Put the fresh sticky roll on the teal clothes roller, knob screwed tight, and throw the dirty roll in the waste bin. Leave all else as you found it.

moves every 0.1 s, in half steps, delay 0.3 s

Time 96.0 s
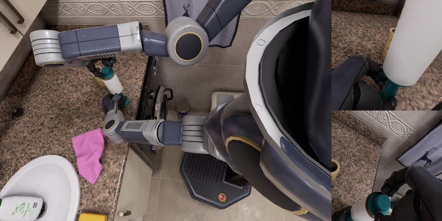C563 R438617352500600500531500595037t515521624i524573625m507573625r490541565l478540558e509574332 L438665352528561574594500465019t515471624i524438625m505436625r490457556l478458551e516603286

R504498500500394500500
R502500502500392500500
R502500502500394500500
R502498502500394500500
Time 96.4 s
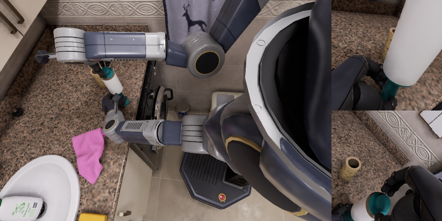C563 R438617352500600499467501595037t515521624i524573625m507574625r490540566l479539559e525591334 L438665352528561574594500465019t515471624i524438625m505436625r490457556l478458551e516603286

R502498500500392500500
R502500500500392502500
R502500502498394502500
R500500502498394500500
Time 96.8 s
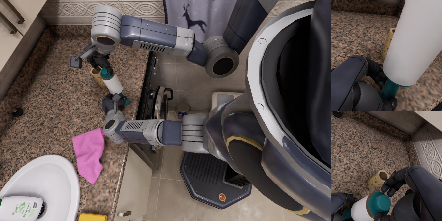C563 R439617352501600500409501541037t515521624i524573625m507574625r490540566l478539560e534599343 L438665352528561574594500465019t515471624i524438625m505436625r490457556l478458551e516603286

R500500502498392500500e445476529
R500500502498392500500
R500498500498394498500 Lt500472489i498516494
R502498500498394498500
